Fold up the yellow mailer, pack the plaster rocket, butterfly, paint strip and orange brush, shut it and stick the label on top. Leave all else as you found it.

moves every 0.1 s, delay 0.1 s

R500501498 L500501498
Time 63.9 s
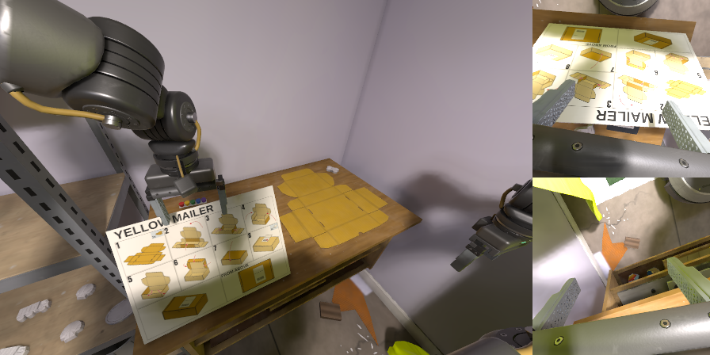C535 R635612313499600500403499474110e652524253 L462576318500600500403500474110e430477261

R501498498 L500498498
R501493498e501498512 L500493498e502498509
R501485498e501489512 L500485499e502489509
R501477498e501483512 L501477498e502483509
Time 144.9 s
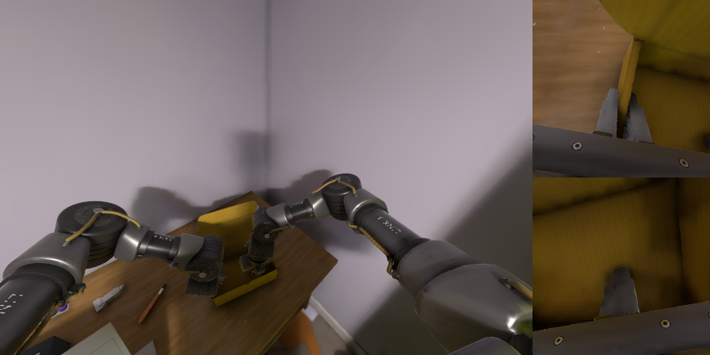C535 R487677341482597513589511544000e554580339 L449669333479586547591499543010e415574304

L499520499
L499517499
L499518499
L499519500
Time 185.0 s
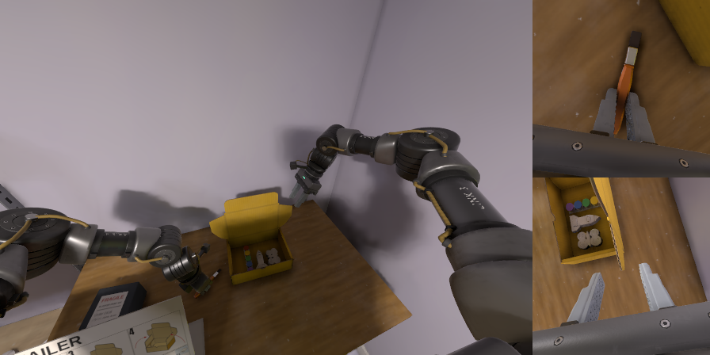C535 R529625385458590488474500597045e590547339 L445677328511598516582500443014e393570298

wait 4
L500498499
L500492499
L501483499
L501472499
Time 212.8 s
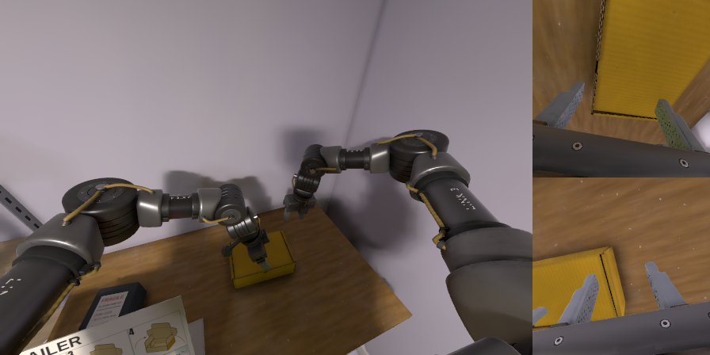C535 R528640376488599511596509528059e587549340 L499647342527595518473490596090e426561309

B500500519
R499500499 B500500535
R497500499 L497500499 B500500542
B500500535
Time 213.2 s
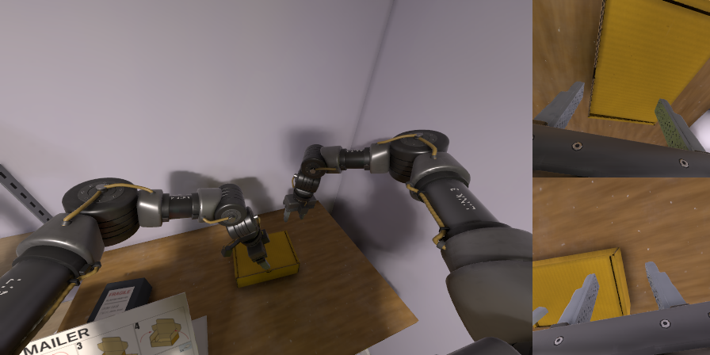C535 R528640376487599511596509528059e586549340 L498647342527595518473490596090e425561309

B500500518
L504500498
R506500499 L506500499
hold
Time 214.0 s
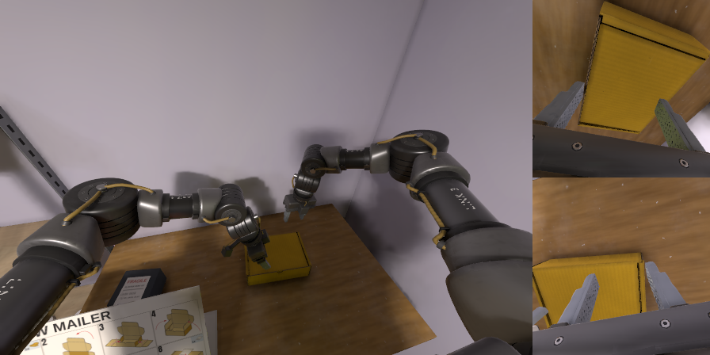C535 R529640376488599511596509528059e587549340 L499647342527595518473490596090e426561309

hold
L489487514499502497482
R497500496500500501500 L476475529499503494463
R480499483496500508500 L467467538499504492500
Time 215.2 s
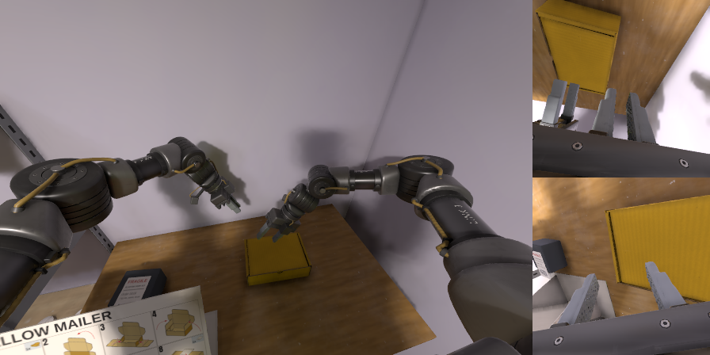C535 R498639349442581491578558522059e596564337 L474621373549587508484500599015e418549307

R449495463491500522500
R446497467492500519500
R442498469492500518500e471537500
R440498473493499517500
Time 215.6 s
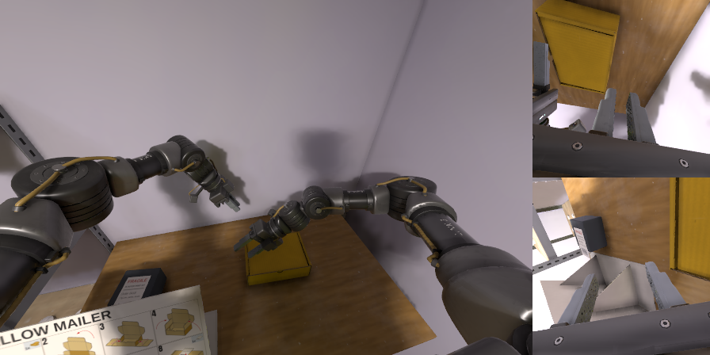C535 R477637335422560482558580514059e592579336 L474621373549587508484500599015e418549307

R440498474493499517500
R441498474494500517500
R442498474493500517500
R442498475493500517500
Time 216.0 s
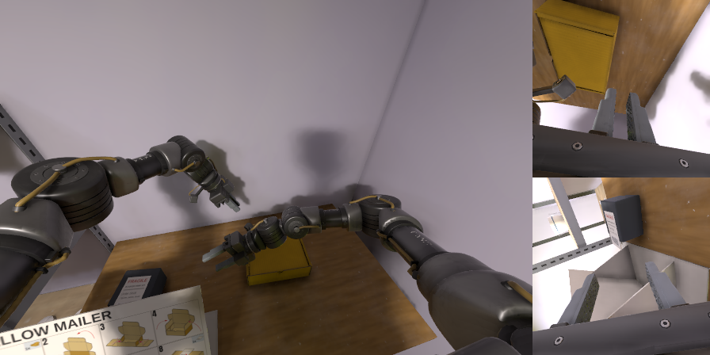C535 R454636325411538476538592506059e578594335 L474621373549587508484500599015e418549307

R442499475494500516488
R445503477495500513500e451530482
R447506478496500510472
R451509481497501507500
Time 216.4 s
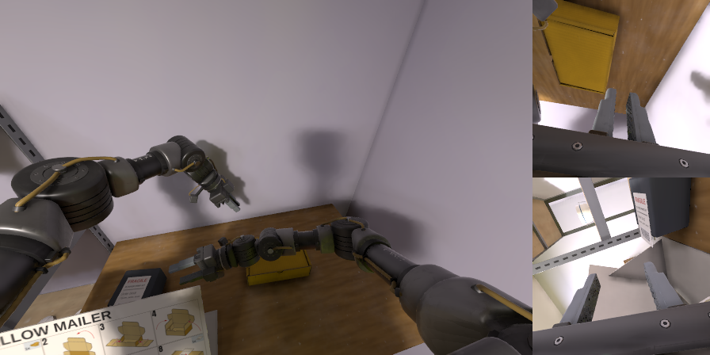C535 R431635315405516473518598497049e559609328 L474621373549587508484500599015e418549307

R455510482498501506500
R472507489
R488503494
R499501499500500500500
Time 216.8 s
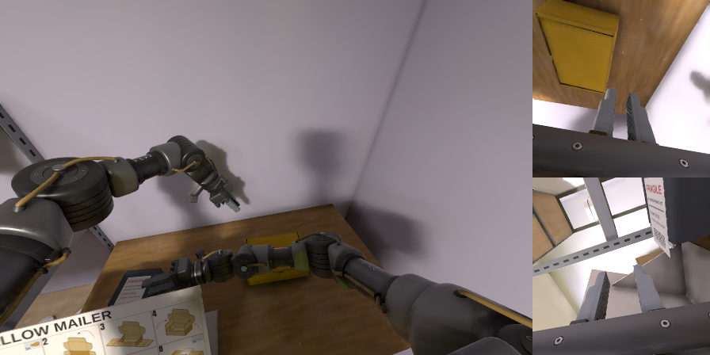C535 R413639309404507473509599494031e542616321 L474621373549587508484500599015e418549307

hold
hold
hold
hold
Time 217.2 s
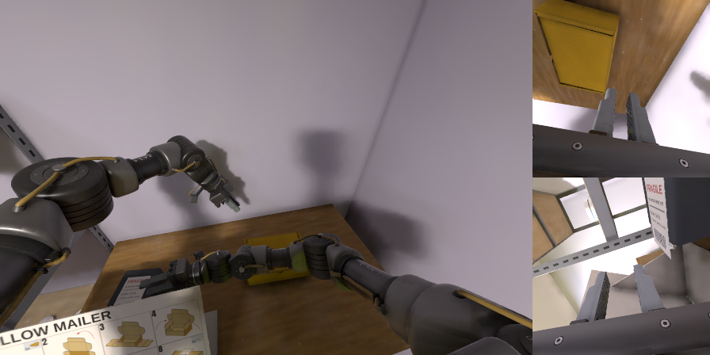C535 R413639309404507473509599494031e541616321 L474621373549587508484500599015e418549307

hold
L500500498
hold
hold
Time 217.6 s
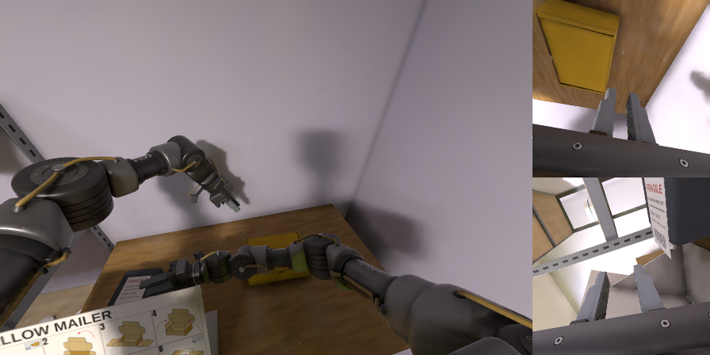C535 R413639309404507473509599494031e541616321 L474621373549587508484500599015e418549307

hold
R497511494
R493521488
R490527484
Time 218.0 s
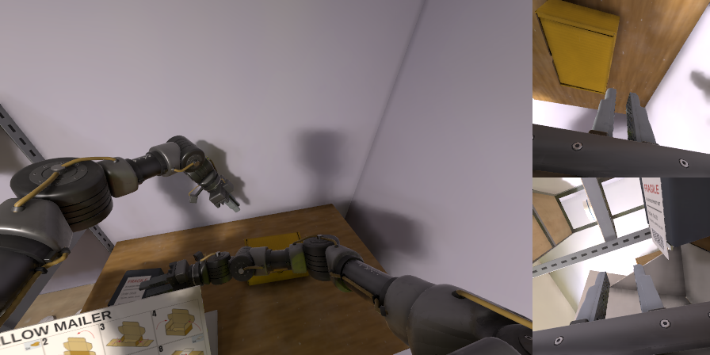C535 R412642308404507473509599494031e541616320 L474621373549587508484500599015e418549307

R490525486
R492524489
R495522493
R496520497
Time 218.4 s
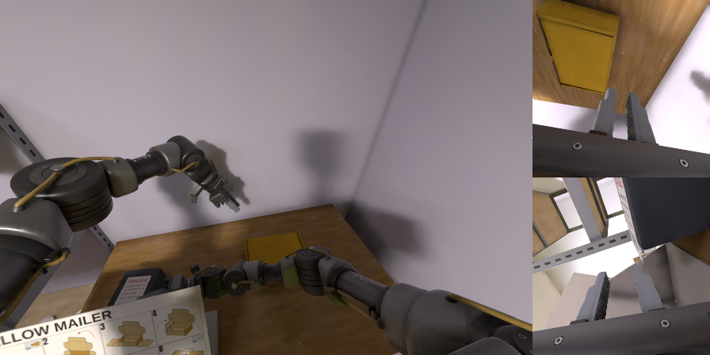C535 R409652303404507473509599494031e535621314 L474621373549587508484500599015e418549307

R497519498
R498512498
R499504499
R495500498
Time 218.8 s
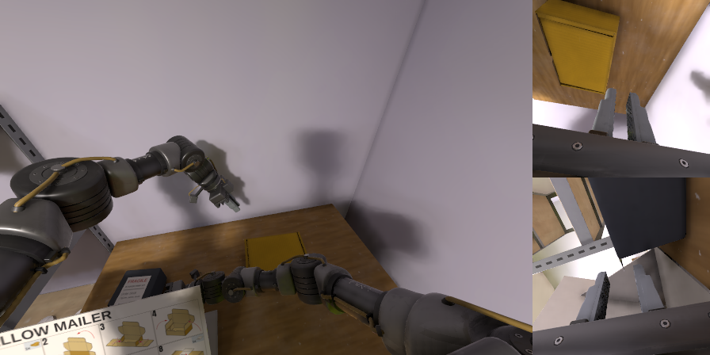C535 R407658302404507473509599494031e532624310 L474621373549587508484500599015e418549307

R491500497499500500500
R487500496
R487500496
R487500496499500500500
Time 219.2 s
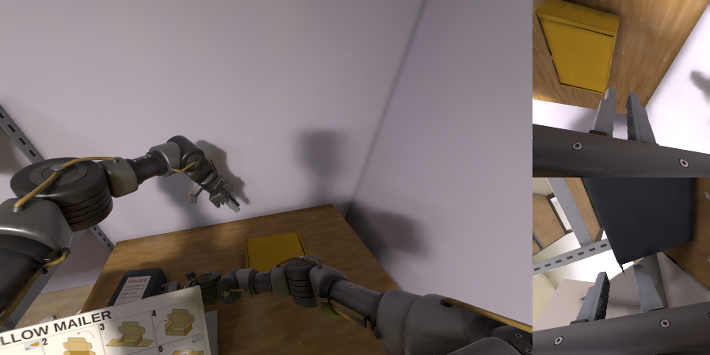C535 R403658301404507473509599493031e528623308 L474621373549587508484500599015e418549307

R488500496
R488500496498501499500
R488500496
hold
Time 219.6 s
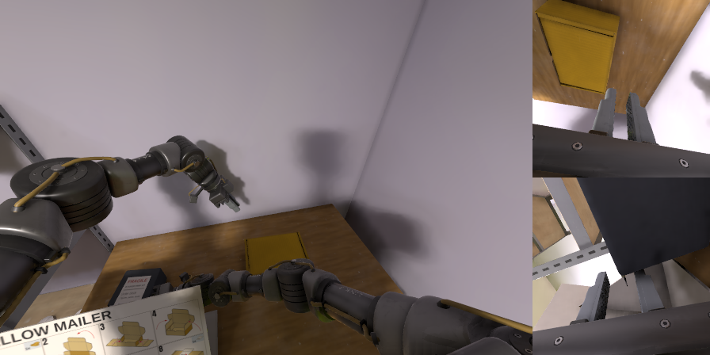C535 R398658300404507473510599491031e522623305 L474621373549587508484500599015e418549307

R497500498
R501500500500500500500
R501500499
hold
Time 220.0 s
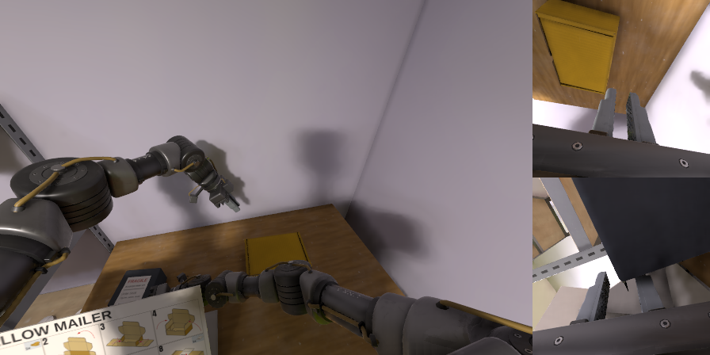C535 R397658300404507473510599490031e520622304 L474621373549587508484500599015e418549307

hold
R500500499
R500500500
R500500500
hold
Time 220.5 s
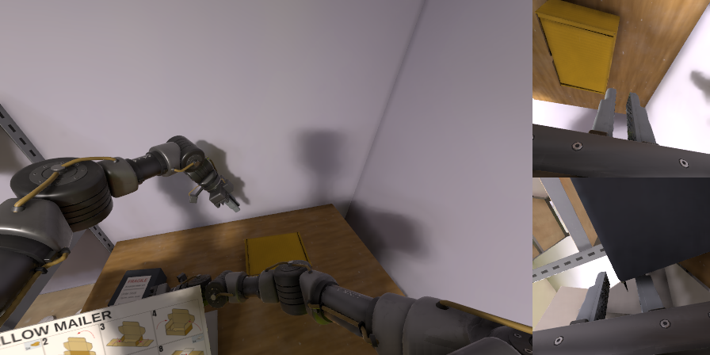C535 R397658300404507473510599490031e520622304 L474621373549587508484500599015e418549307

hold
R500499499498500500468
R501498499497500500500
R501498499497500500500
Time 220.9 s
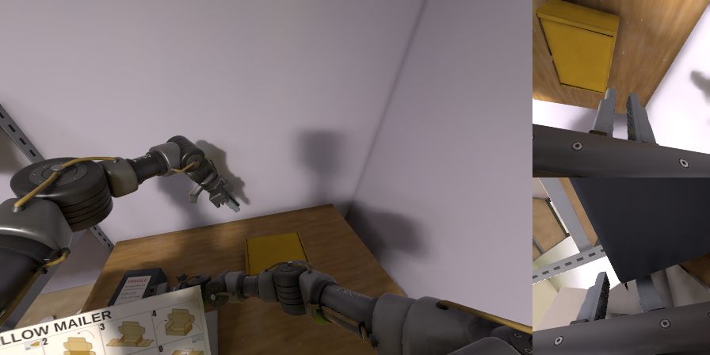C535 R396658300404506473510599489031e520622304 L474621373549587508484500599015e418549307

hold
R500494499497500500500
R500488500494500499500
R500484502492500499500
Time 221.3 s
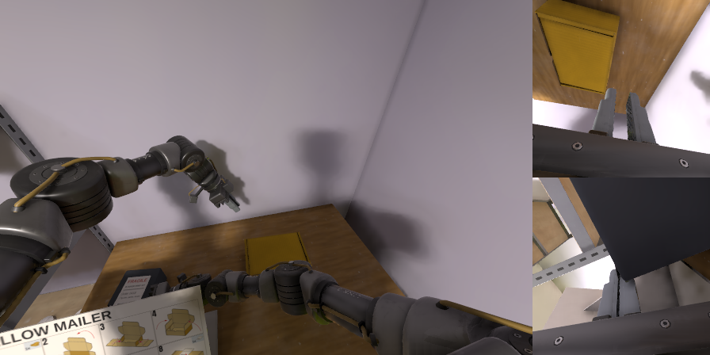C535 R396656300404505473510598484000e520622304 L474621373549587508484500599015e418549307

R500484504491500499500
R500484506490500499500
R500483507489500499500
R500481509489500500500
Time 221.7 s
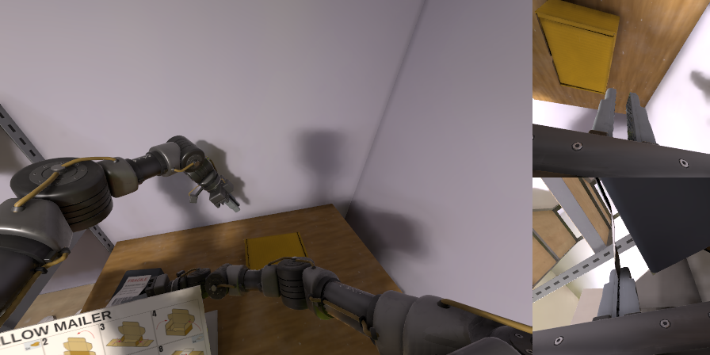C535 R396650302404503472512595471000e522621306 L474621373549587508484500599015e418549307

R499479510490500500500
R499477511492500501500
R499475511494501502500
R500472508497502503500
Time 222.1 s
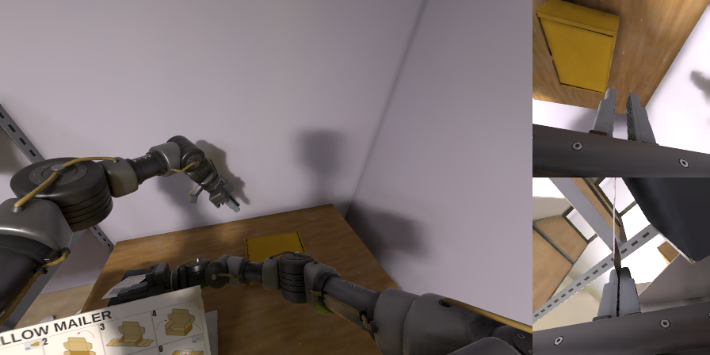C535 R396641307404499472511591459000e522619308 L474621373549587508484500599015e418549307

R500471505499502503500
R500480501
R500492500500500501500
hold
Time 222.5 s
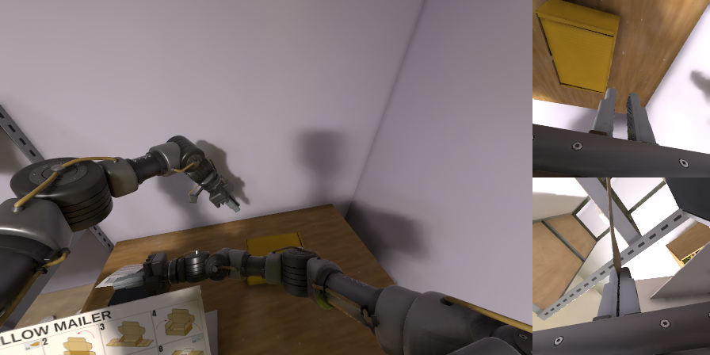C535 R396632309403496474508590457000e524618311 L474621373549587508484500599015e418549307

hold
R501500499
R512499501e512500507
R533499506e533503515
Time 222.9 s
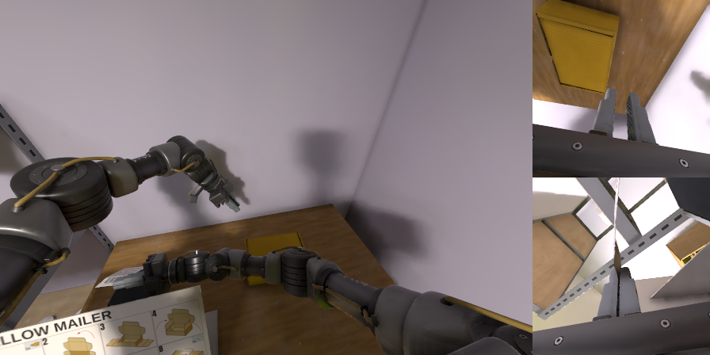C535 R397632309403496474507590457000e526618312 L474621373549587508484500599015e418549307

R549499511500499500500
R556498512
R556497512
R554498511500499501500
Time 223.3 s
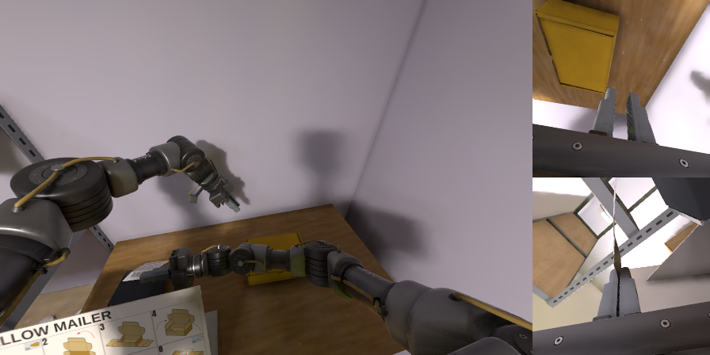C535 R415631313404496474508590457000e541620317 L474621373549587508484500599015e417549307

R553498511
R554498511500498501500
R554498512
R555499513
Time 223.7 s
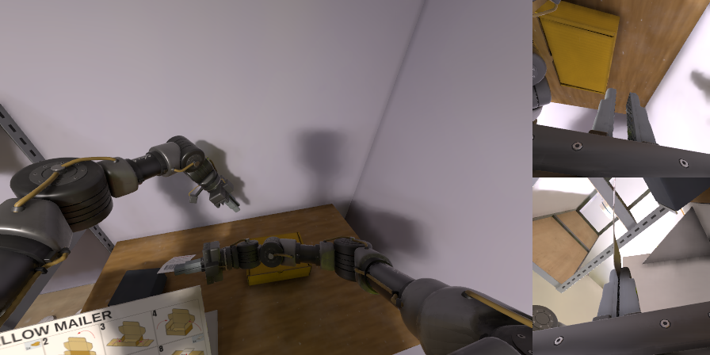C535 R437630319404495473508590457000e563620321 L474621373549587508484500599015e418549307

R554499513
R554500513500499500500
R553500514e543485500
R552500515500498501500
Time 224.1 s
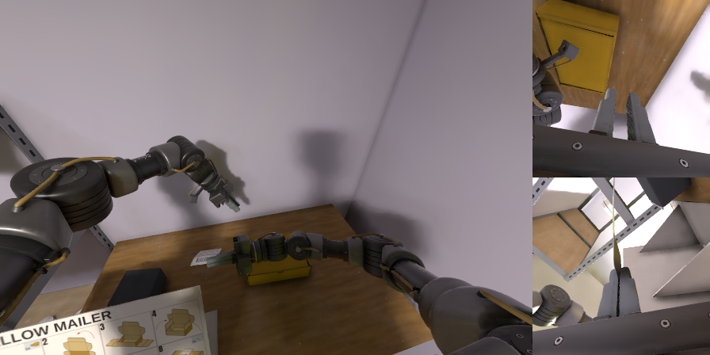C535 R459630324404495472508590457000e583616321 L474621373549587508484500599015e418549307

R552500516
R553502516
R552502516
R552502516500499500500
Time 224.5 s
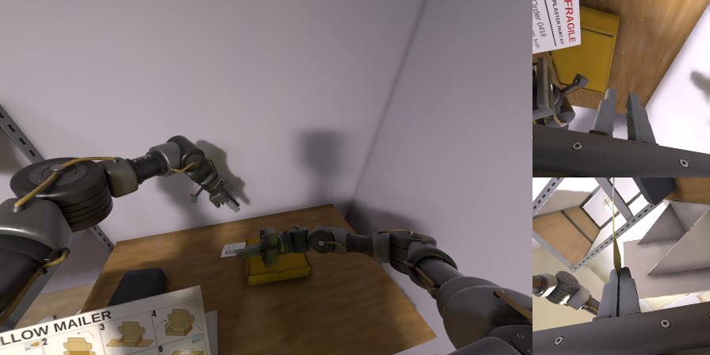C535 R480630331405495471508590457000e599610319 L474621373549587508484500599015e418549307

R551502517
R552502518500499501500
R551502518500499501500
R552503518
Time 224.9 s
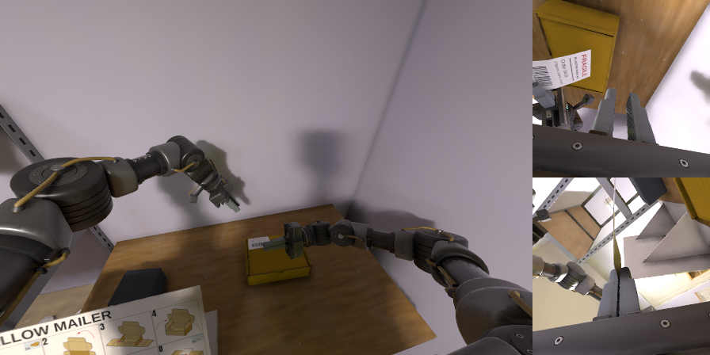C535 R501631339405494470508590457000e611604315 L474621373549587508484500599015e418549307

R552502517500499500500
R551503516
R540502513500499500500
R521501507
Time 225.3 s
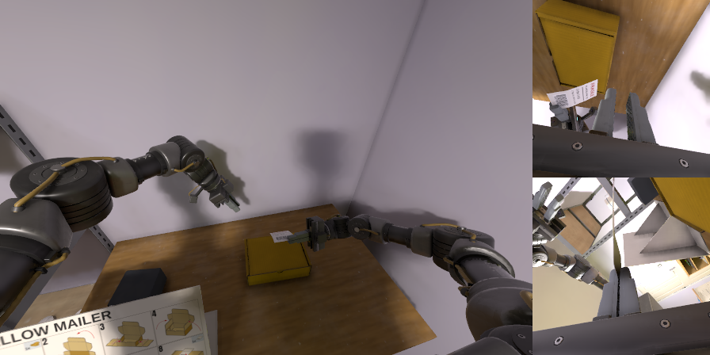C535 R524633347405494469509590457000e620597313 L474621373549587508484500599015e417549307

hold
hold
hold
hold
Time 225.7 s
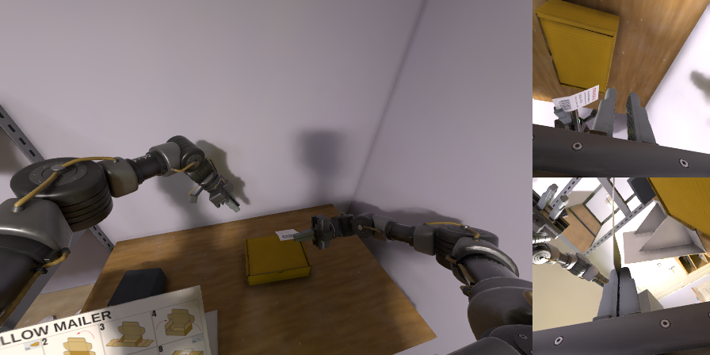C535 R525632347405494469509590457000e621597313 L474621373549587508484500599015e418549307

hold
R500511498500500501500 L513511495501500498500
R500522497 L525521491501500495500
R500527497500500501500 L532528489501500494500
